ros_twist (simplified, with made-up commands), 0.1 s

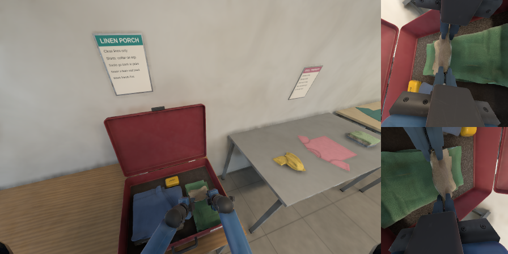R 475 -113 101, 55 18 -81, 78 25 58, 8. L 445 -13 98, 60 -40 -69, -79 -18 -59, 8. Base. Head 0 38. Camera 116 0 916, 79 0 -61, 0 -100 0

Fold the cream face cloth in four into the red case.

right_twist: {linear: {x: -0.043, y: -0.013, z: -0.054}, angular: {x: -0.11, y: 0.28, z: 0.00}}
right_gripper: {position: 0.005}
left_twist: {linear: {x: -0.039, y: -0.013, z: -0.056}, angular: {x: -0.07, y: 0.29, z: -0.04}}
left_gripper: {position: 0.004}
cmd_vel: {linear: {x: 0.000, y: 0.000}, angular: {z: 0.00}}
head: {pan: 0.00, tilt: 0.00}
